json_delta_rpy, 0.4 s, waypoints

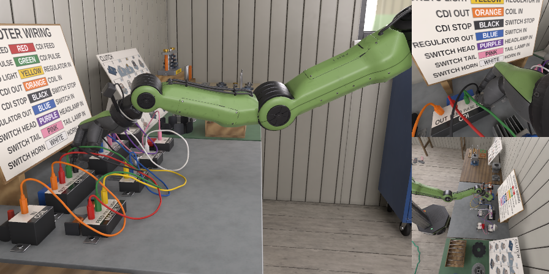R 733 -503 67, 55 14 -83, 25 -97 0, 0, tips 15 36 124, 17 56 126, 7 45 62, -10 43 56. Base. Camera 882 338 358, -47 -83 -28, -87 49 0

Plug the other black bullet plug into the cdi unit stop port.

{"arm": {"position": {"x": 0.4, "y": -0.5, "z": 1.8}, "rotation": {"roll": -0.1, "pitch": -0.1, "yaw": 0.0}, "grip": 0.04, "thumb": {"thumb_x": 0.8, "thumb_y": -3.3, "thumb_z": 0.2}, "index": {"index_x": -0.2, "index_y": 3.2, "index_z": 0.2}, "middle": {"middle_x": 0.0, "middle_y": -0.3, "middle_z": 0.4}, "ring": {"ring_x": 0.0, "ring_y": -0.4, "ring_z": 0.3}}}
